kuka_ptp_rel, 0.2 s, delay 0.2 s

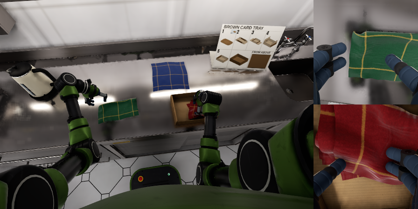R joints 18 -5 106 13 -63 160, 485 -326 30, 0 0 -100, -100 0 0, 57, tips 0 -38 145, 12 37 146, -12 36 147. L joints 15 19 86 42 -105 91, 585 281 92, 6 0 -100, 9 -100 0, 56, tips 0 37 145, 12 -35 146, -12 -36 147. Torso joints 760. Base. Camera 99 -9 847, 48 -7 -88, -15 -99 0

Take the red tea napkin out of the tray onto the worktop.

R: PTP_REL {A1 -0.65, A2 -0.16, A3 0.18, A4 -0.45, A5 0.11, A6 0.71}
R: GRIP(57.2)
L: GRIP(55.9)
